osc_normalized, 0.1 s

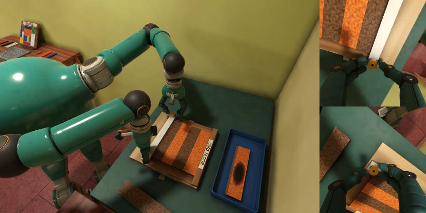R 361 280 42, 0 0 -100, -94 34 0, 27, tips 0 -22 145, 12 21 146, -12 22 147. L 235 474 42, -1 0 -100, -66 -75 1, 27, tips 0 23 145, 12 -22 147, -12 -21 147. Base. Camera 700 172 585, -66 34 -68, 49 87 -5

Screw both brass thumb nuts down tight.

[-0.001, 0.002, -0.001, 0.000, 0.001, 0.352, 0.58, 0.000, 0.000, 0.000, 0.000, 0.000, 0.000, 0.000, 0.000, 0.000, 0.000, 0.000, 0.000, 0.000, 0.001, 0.354, 0.58, 0.000, 0.000, 0.000, 0.000, 0.000, 0.000, 0.000, 0.000, 0.000, 0.000, 0.000, 0.000]
